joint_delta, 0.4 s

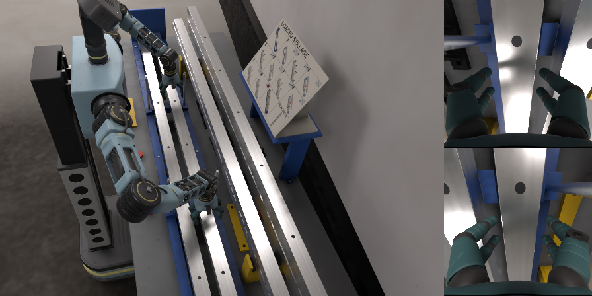R joints 54 84 -89 117 67 -59 38, 355 -364 77, 5 0 -100, 100 1 5, 75, tips 19 -40 132, 19 51 131, -19 51 131, -19 -40 132. L joints 58 85 -94 118 66 -58 41, 348 365 77, 5 0 -100, -100 -1 -5, 75, tips 19 41 131, 19 -50 131, -19 -50 131, -19 41 131. Torso joints 738. Base. Camera 136 -1065 1265, 23 64 -74, 96 -25 8

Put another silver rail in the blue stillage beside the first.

R507523508528507486500503t500490499i500494500m500494500r500490499 L509524509529508484498504t500509499i500505500m500505500r500509499 B500500500
